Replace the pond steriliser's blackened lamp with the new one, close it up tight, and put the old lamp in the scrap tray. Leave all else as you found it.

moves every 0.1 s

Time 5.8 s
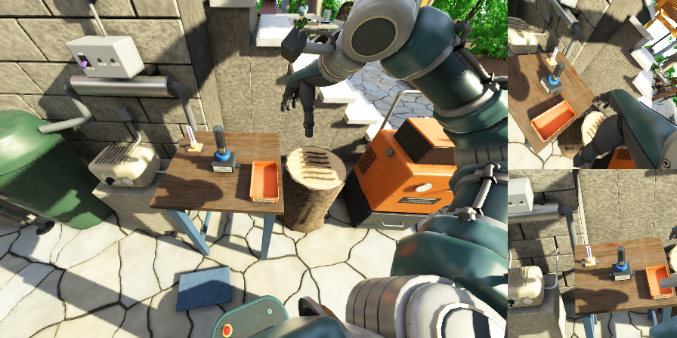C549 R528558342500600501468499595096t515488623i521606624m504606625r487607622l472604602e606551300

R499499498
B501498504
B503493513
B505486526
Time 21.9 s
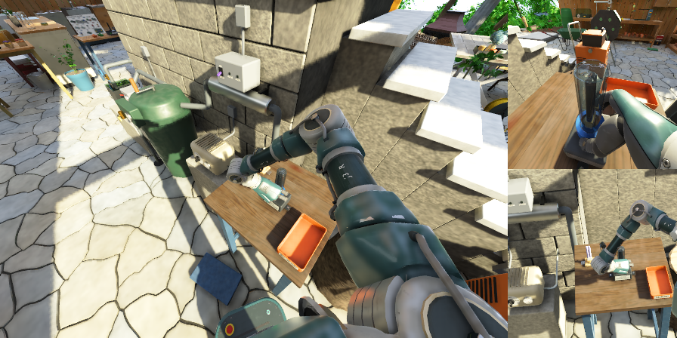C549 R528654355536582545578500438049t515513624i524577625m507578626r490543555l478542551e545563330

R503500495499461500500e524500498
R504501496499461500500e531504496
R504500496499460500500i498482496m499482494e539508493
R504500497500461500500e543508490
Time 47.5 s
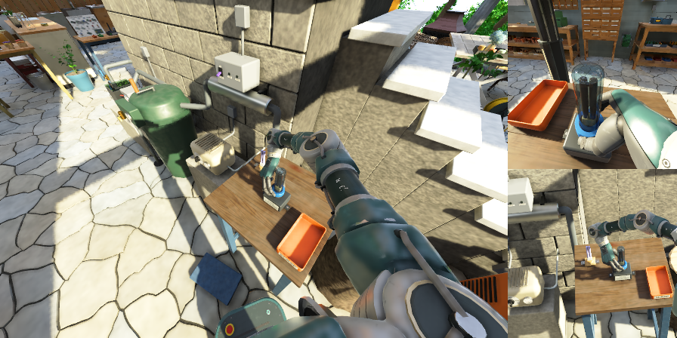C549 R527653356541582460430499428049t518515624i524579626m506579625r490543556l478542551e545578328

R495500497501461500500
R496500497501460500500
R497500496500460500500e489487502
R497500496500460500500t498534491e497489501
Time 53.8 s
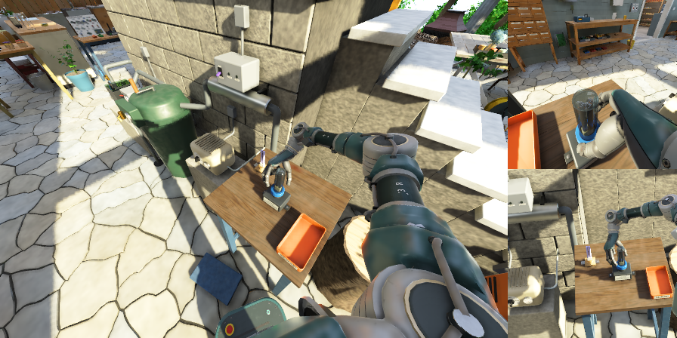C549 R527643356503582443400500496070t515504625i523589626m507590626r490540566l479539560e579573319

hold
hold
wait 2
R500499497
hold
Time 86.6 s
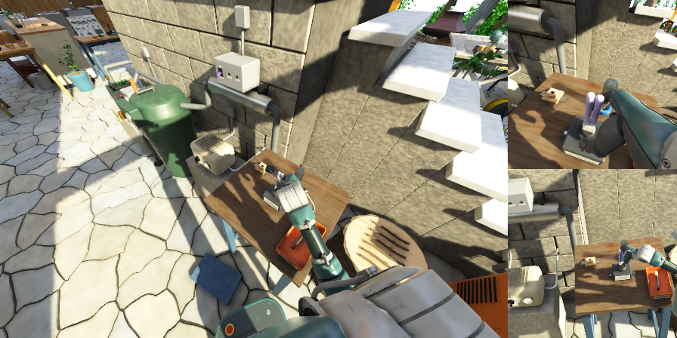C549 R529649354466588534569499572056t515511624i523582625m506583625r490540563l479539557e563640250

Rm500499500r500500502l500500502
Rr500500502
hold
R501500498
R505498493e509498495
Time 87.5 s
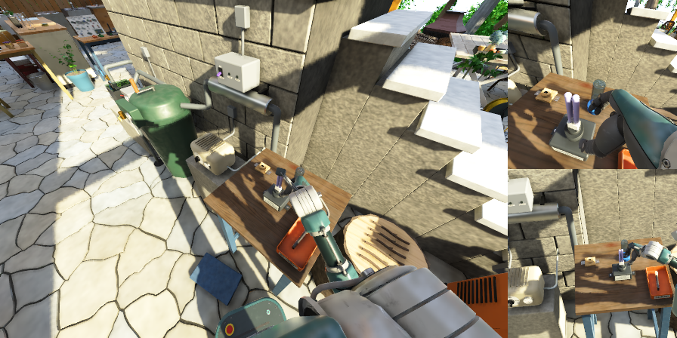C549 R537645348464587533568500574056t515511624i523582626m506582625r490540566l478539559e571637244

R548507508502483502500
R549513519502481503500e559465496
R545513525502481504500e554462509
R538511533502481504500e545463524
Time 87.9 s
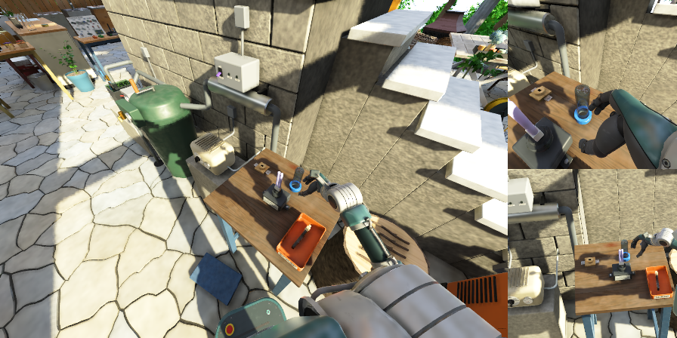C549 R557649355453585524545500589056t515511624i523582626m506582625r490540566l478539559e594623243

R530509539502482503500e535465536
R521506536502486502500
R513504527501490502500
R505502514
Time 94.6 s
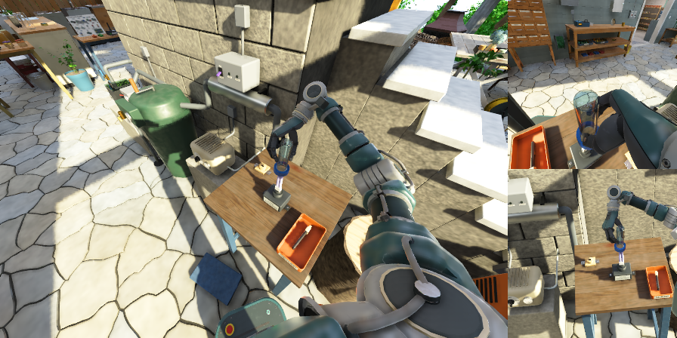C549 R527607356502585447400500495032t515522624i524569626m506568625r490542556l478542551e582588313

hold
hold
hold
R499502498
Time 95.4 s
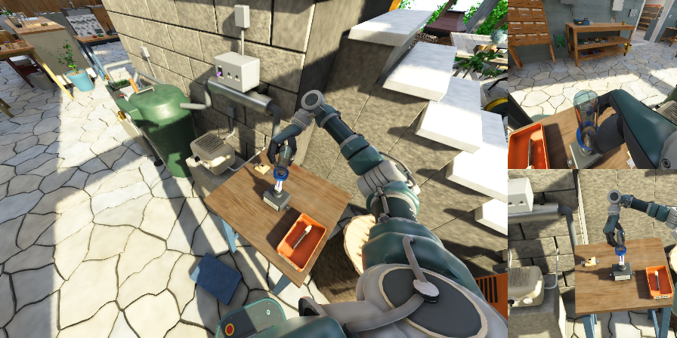C549 R527615355502585447400500496032t515522624i524569626m506568625r490542556l478542551e584588312

R499532498
R499532499
R499531499501500500500
R500525498
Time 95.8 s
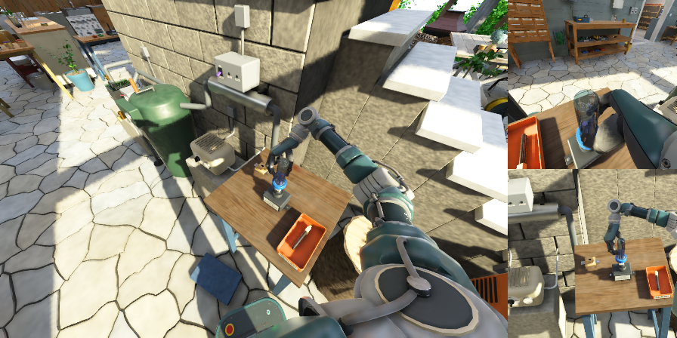C549 R527629355502585447400500496032t515522624i524569626m506568625r490542556l478542551e583593310

R500516499
R500507499
hold
R499499498
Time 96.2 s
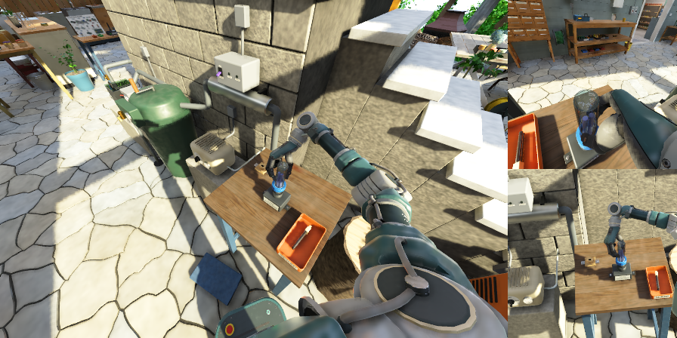C549 R527632355502585447400500496032t515522624i524569626m506568625r490542556l478542551e582595309

hold
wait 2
R499500499
R499501499
R499504499
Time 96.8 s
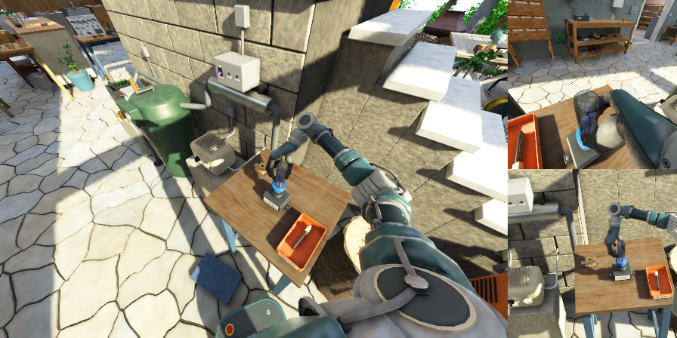C549 R527633355502585448400500496032t515522624i524569626m506568625r490542556l478542551e582595309

R500507498
R500510498
R500514498
R500518497
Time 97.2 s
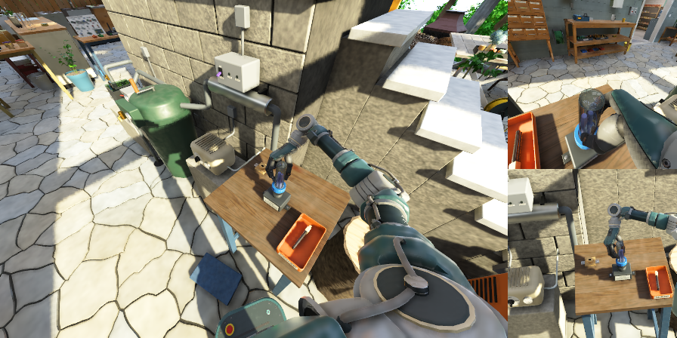C549 R527635356501585448400499496031t517522624i524569626m506567624r490542556l478542551e581596310

R500520496
R500519496t499518496m499494499r500501499
R500517496
R500514496
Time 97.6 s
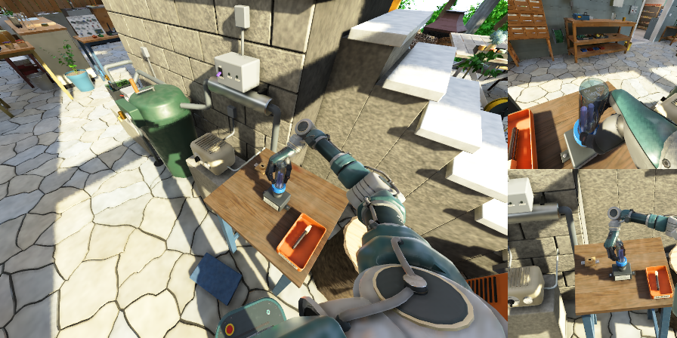C549 R527640357501585448400499496031t518522624i524569626m506567625r490543556l478542551e580598310

R500511496
R500509496t497518496
hold
Rt498518496i499489497m500493498
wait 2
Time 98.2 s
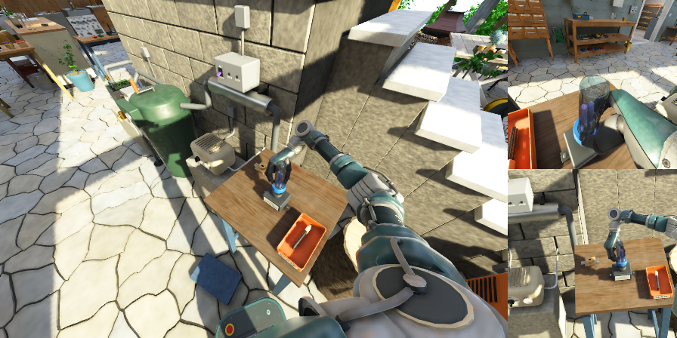C549 R527641357501585448400499496031t518522624i524568626m506567624r490543556l478542551e579598310

R500505497500500500500
R500502498501500500500
R500499498
R499497497502500500500
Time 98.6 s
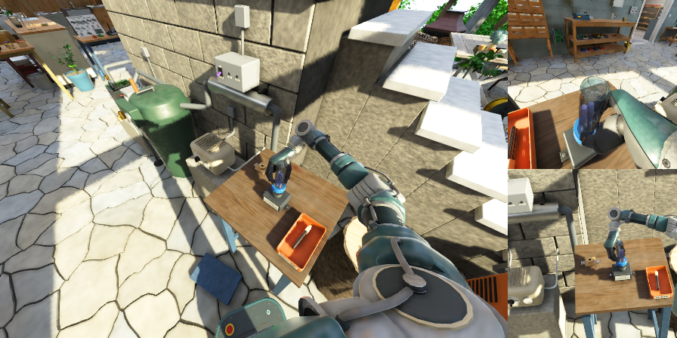C549 R527640356501586449400499496031t517522624i524569626m506567625r490543556l478542551e580598309

R499496496502500501500
R499496495502500501500
R499497496502500501500t503518496m500492497
hold
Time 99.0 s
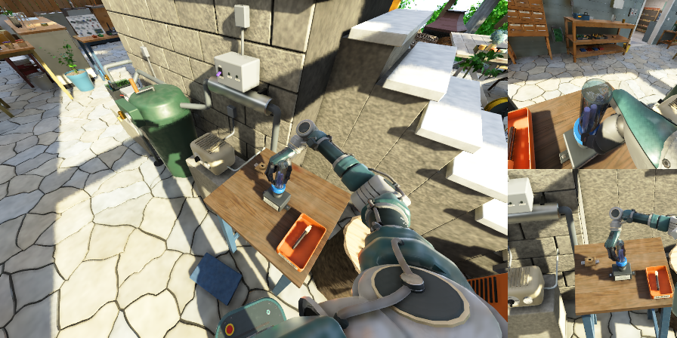C549 R527640355500587451400498496031t516522624i524568626m506567625r490543556l478542551e582598308

hold
hold
R499501499
R499503499500500499500
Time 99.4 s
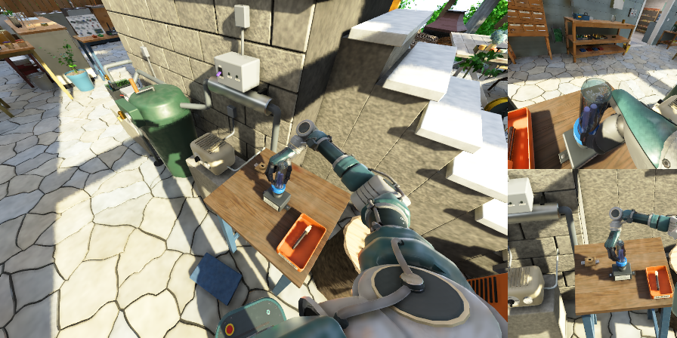C549 R527640355500587451400497496031t517522624i524568626m506567625r490543556l478542551e582598307

R499505498501500499500
R499506498
R500507498
R500508499t503519495
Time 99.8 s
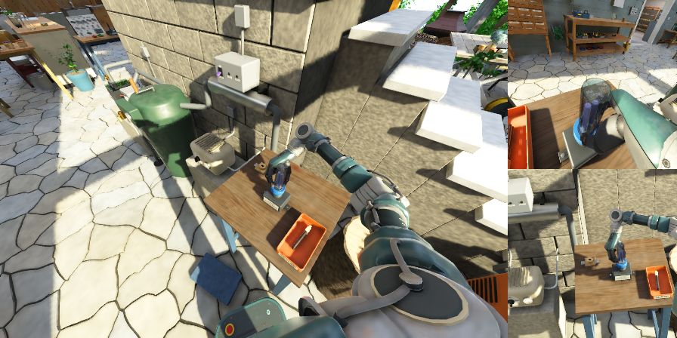C549 R527643355500588452400498496031t517522624i524568626m506567625r490543556l478542551e582599307

R499508499
R499508499
R500506498
R500503498
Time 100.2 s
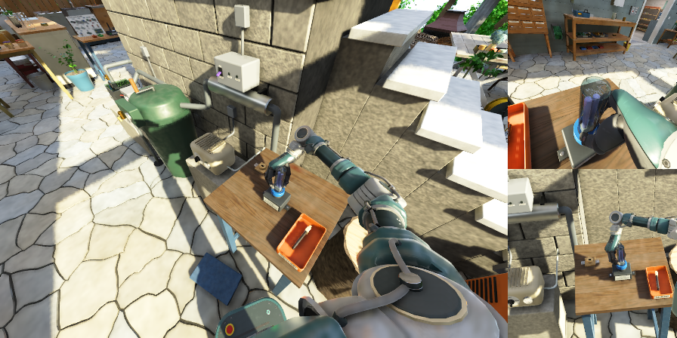C549 R527647355501588452400498496031t518522624i524569626m506567625r490543556l478542551e581600307

R499501499
hold
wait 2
Rt501509499i499494499m500496499
Rt499500500i500499500m500499500
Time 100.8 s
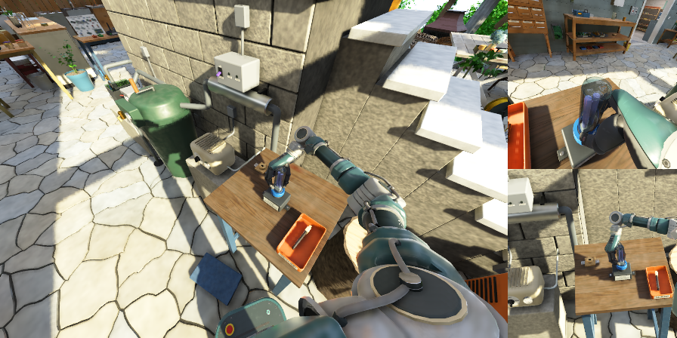C549 R527647355501588452400498496032t518521624i524569626m506567625r490543556l478542551e581600307

Rt500499500i500501500m500501500
Rt500499500i500502500m500502500
Rt500499500i500503500m500503500
Rt500498500i500503500m500503500
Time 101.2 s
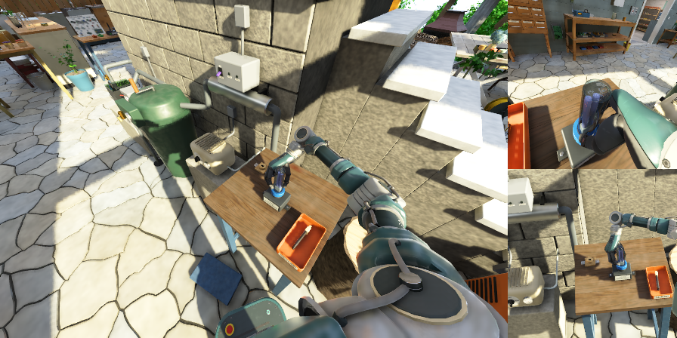C549 R527647356501588452400498496036t518519625i524571626m506569625r490543556l478542551e581600307

R500500498t499493500i500509500m500510500r500499504l500499501
Rt498488499i500513499m500515500l500498505
Rt498485500i499516499m500518500r500498507l500499504
Rt498490500
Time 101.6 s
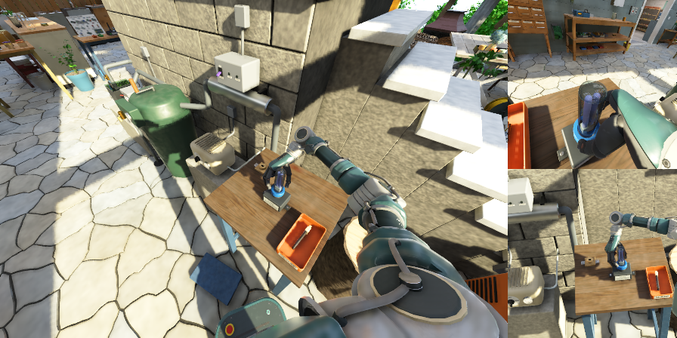C549 R527647355501588452400498496063t516507624i524585625m506585625r490541561l478540555e581600307

Rr500500503l500500502
Rr500500502
Rr500500502
Rl501500502
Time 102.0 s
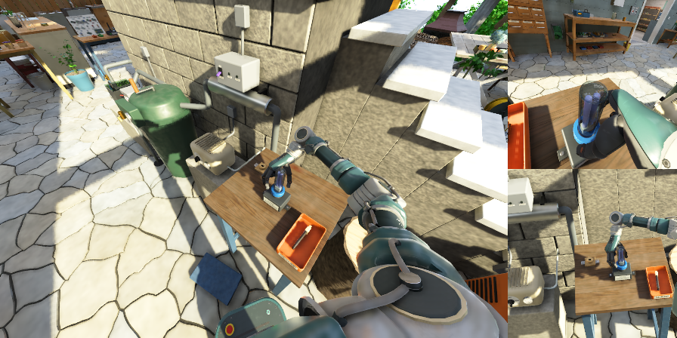C549 R527647355501588452400498496074t515502624i523591625m506591625r490541565l478540557e581600307

R500499498497496499500r500500502
R501499498492488497500t500501500
R499499498491481497500l500500501
R496499498495476498500l500499501
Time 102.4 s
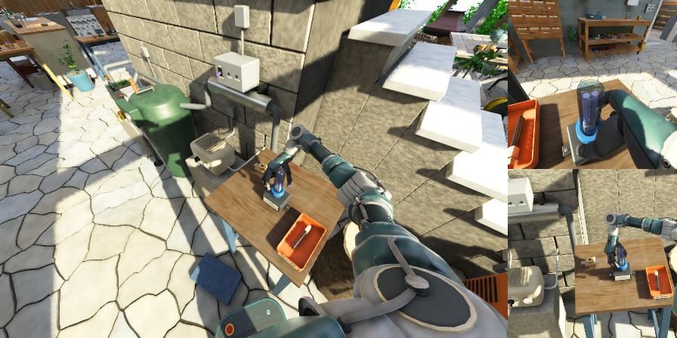C549 R528647355511583445402500480073t515503624i523591625m506591625r490541566l479540559e572599313

R496499497499473499500e468485522
R497499497500471500500e471480520
R497499497500470500500e471476519
R496500496500469500500e472474518
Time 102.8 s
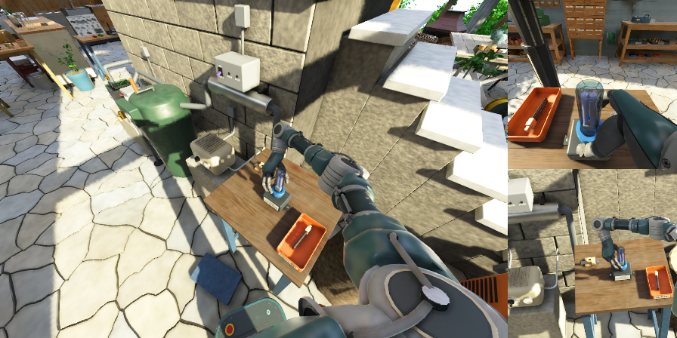C549 R528647355531582452416500446073t515503624i523591625m506591625r490541566l479539559e560591321

R497500496500468500500e474473515
R498501495500465500500e476478511
R498501494501462499500e480483508
R498502493500462499500e484486506
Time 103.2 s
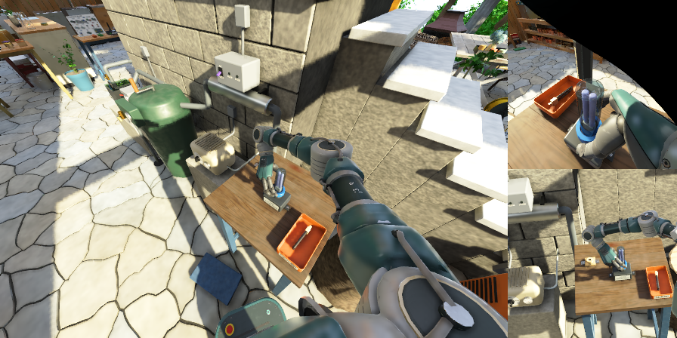C549 R527647355553582478460501408073t515503624i523591625m506591625r490541566l479539559e551581326

R498503493500462500500e486482507
R499504494500462500500e487476507
R500504494500462500500e491476505
R501504493499462500500e497485503
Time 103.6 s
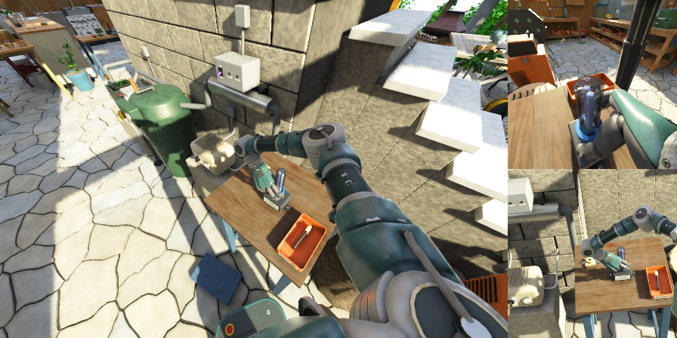C549 R527648354557582511518501402073t515503624i523591625m506591625r490541566l479539559e547571329

R502503494499462500500e504488501
R502503495500462501500e506487501
R502503495500462501500
R502504495500462500500
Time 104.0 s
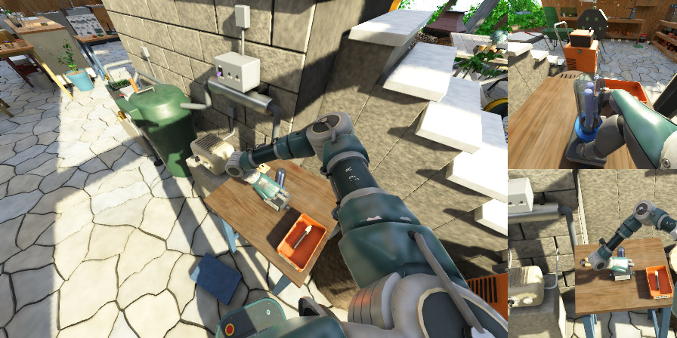C549 R528650354544582537564501423073t515503624i523591625m506591625r490541566l479539559e549566330

R503504496500462500500e514492499
R503503497500462500500e518493498
R503502498500462501500
R503503498500462501500
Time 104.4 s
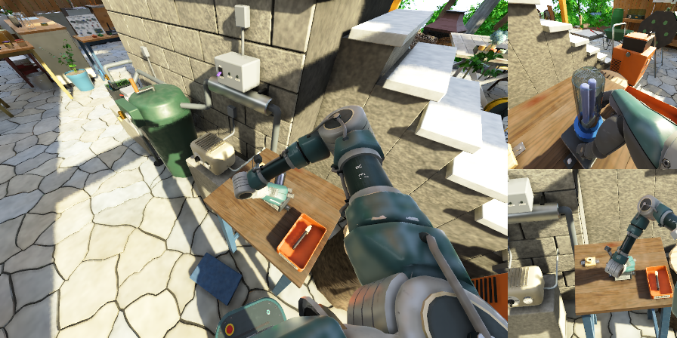C549 R528652354512582556598500479073t515503624i523591625m506591625r490541566l479539559e556562329

R504503499500462501500e531493493
R503501500500462500500e542501488
R503499500501465501500
R502499500501473501500
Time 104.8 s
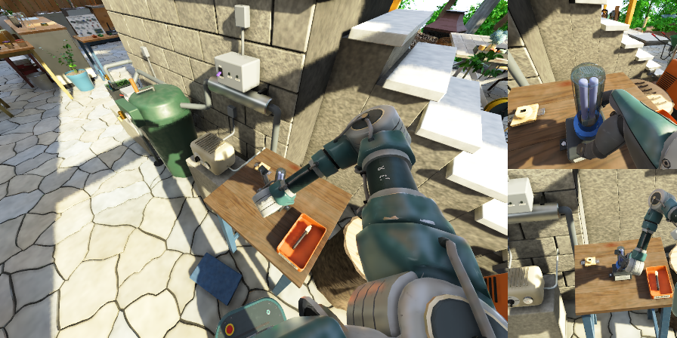C549 R528653354481582554594500534073t515503624i523591625m506591625r490541566l479539559e571560325

R500499500501482500500
R499499500
hold
R499499499500500500500
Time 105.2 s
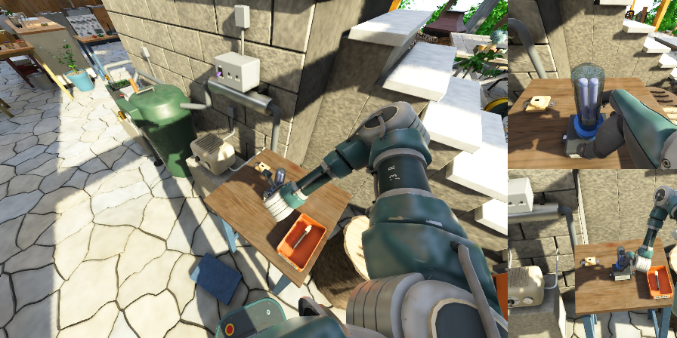C549 R528653354472582550587499549073t515503624i523591625m506591625r490541566l479539559e575557323

hold
hold
Rt500505500i500493500m501495500
hold
Rt500505500i500494500m500495500
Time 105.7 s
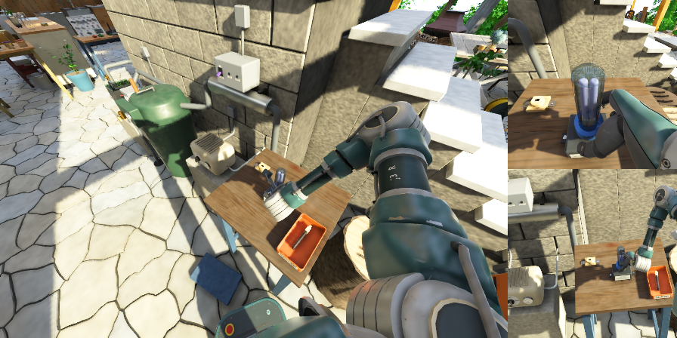C549 R528652354472582550587499549065t515506624i523585625m507587625r490541566l479539559e575557323

Rt500504500i500494500m500495500
Rt500504500i500495500m500495500
Rt500504500i500499500m500495500
Rt500504500m500495500
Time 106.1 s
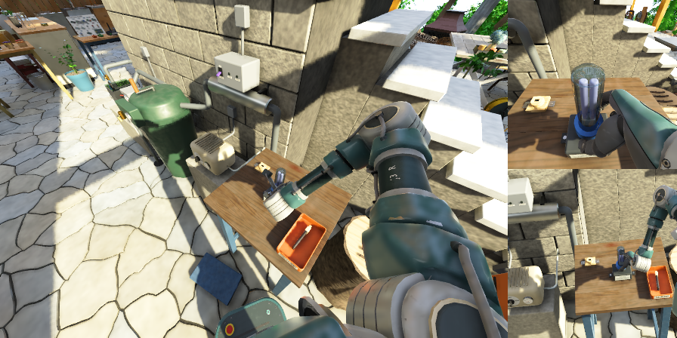C549 R528653354472582550587499549055t515511624i524582625m506581625r490541566l479539559e575557323

Rt500504500m500499500
Rt500505500i500497500m500498500r500500499
Rt501518498i499490500m500491498r500500497l500501498
Rt502531493i499483498m499484496l501500497
Rt502535491i499481497m499482495r500500497l501501497
R499500499500504500500t502536490i498480496m499480494r500500497l501501498
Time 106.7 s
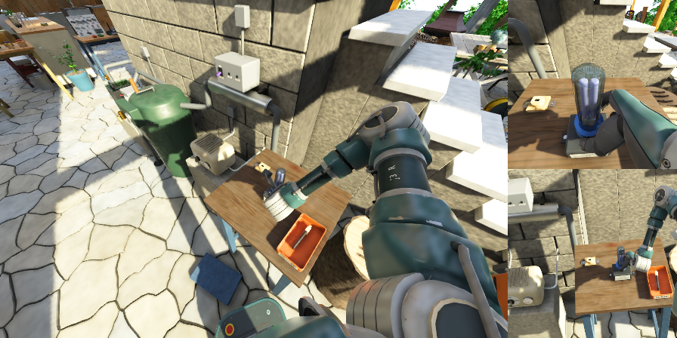C549 R528653354472582550587499549050t515515624i524580625m506580625r490540563l479539557e575557323

R499500500500512501500r500500497l500500498
R498500501500522501500r500500497l500500498
R497500500500532500500t503536490m500481495r500500497l500500498
R496500500500538499500
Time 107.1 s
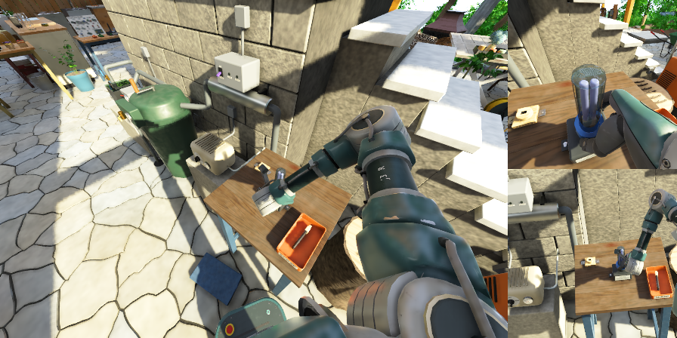C549 R528653355488582556598501520050t514514624i523579625m506578625r490540560l479540554e568561326

R495500500500541499500t504537490i499482497r500501497l500501498
R495500501500541499500
R496500501500541499500
R496500502500541499500r499501499l500501499
